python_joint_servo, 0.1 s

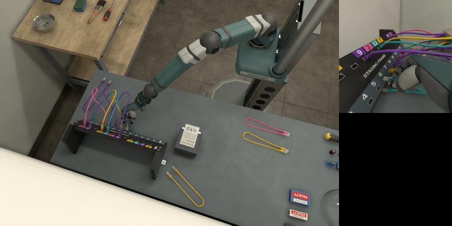R joints -45 71 52 7 58, 616 616 917, -7 66 -75, 100 4 -6, 2, tips 15 35 124, 16 59 125, 6 45 64. Torso joints 674. Base. Camera 220 932 2090, 16 -35 -93, -95 -30 -5
arm.servo_j([-0.793, 1.242, 0.902, 0.115, 1.021])
arm.gripper.move(0.002)
arm.move_thumb(0.015, 0.035, 0.124)
arm.move_index(0.016, 0.059, 0.125)
arm.move_middle(0.006, 0.045, 0.064)
torso.move(0.674)
base.move(0.000, 0.000, 0.000)

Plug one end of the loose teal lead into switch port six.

arm.servo_j([-0.792, 1.246, 0.898, 0.115, 1.021])
arm.gripper.move(0.000)
arm.move_thumb(0.016, 0.040, 0.122)
arm.move_index(0.017, 0.053, 0.123)
